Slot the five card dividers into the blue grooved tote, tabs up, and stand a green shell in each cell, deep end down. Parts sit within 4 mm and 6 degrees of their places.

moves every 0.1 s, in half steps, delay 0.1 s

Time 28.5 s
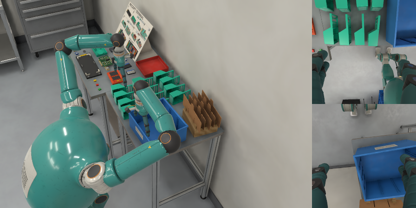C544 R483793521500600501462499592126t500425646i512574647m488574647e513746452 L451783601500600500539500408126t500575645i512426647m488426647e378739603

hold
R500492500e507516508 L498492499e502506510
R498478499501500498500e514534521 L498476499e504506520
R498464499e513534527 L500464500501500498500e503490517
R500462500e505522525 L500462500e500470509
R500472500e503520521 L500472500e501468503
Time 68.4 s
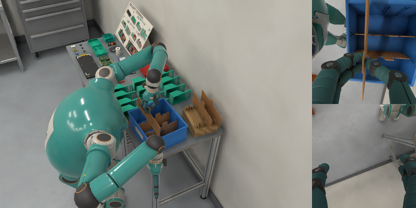C544 R500789437500600501491499600126t500425646i512574647m488574647e441748393 L491798547490599502587508549000t500507645i512493646m488493646e503754620

L502506496496498498500
L499510502493500496500
L497514505491500496500
L496520507492500494500
L496524507494500495500
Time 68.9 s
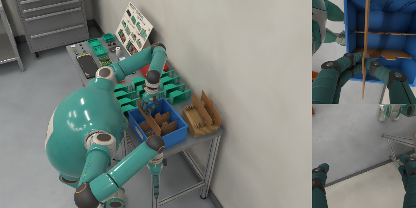C544 R500789437500600501491499600126t500425646i512574647m488574647e441748393 L492801546492600497587508548000t500507645i512493646m488493646e503756622

L496532507
L497542505
L499552502
L500564500e504534504
L500568500e504536506
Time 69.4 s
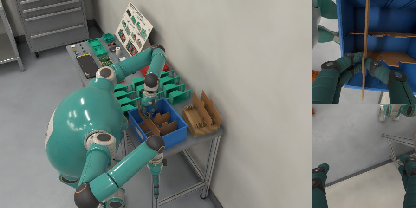C544 R500789437500600501491499600126t500425646i512574647m488574647e441748393 L491811548494600494587508548000t500507645i512493646m488493646e502762626

L500566500e504536502
L500556500
L500542500
L500528500
L500516500
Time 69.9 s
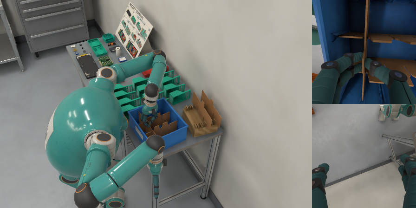C544 R500789437500600501491499600126t500425646i512574647m488574647e441748393 L491827548494600494587508548000t500507645i512493646m488493646e503771626

L500508500
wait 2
Lt500487494i500511495m500512495
Lt500499500i500501500m500501500
Lt500502500i500499500m500499500
Lt500503500i500497500m500497500
Lt500503500i500497500m500497500
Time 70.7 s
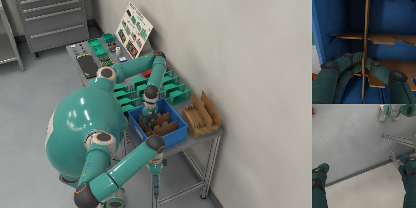C544 R500789437500600501491499600126t500425646i512574647m488574647e441748393 L491829548495600494587508548000t500508645i512492646m488492646e503773626

Li500497500
Lt500502500m500498500
Lt500502500m500498500
Lt500502500m500498500
Lt500502500i500499500
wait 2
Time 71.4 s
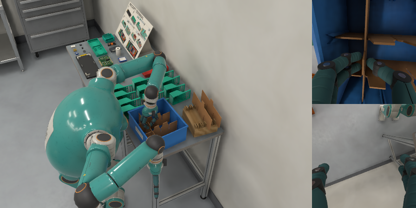C544 R500789437500600501491499600126t500425646i512574647m488574647e441748393 L491829548494600494587508548009t500514645i512488646m488487646e503773626

L500492500
L500478500
L505458503
L515434505
L537418512500502500500
L565408522499506502500
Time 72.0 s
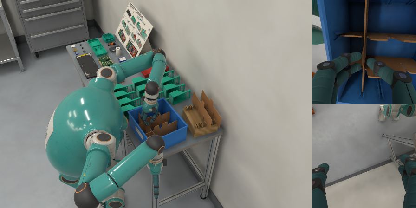C544 R500789437500600501491499600126t500425646i512574647m488574647e441748393 L492820548494600494587508548009t500514645i512487646m488487646e503768627

L590408530501506503500
L605416535502508501500e488468510
L611438538500508500500e495480502
L613466539500508500500e501486494
L614486540502508501500e505484487
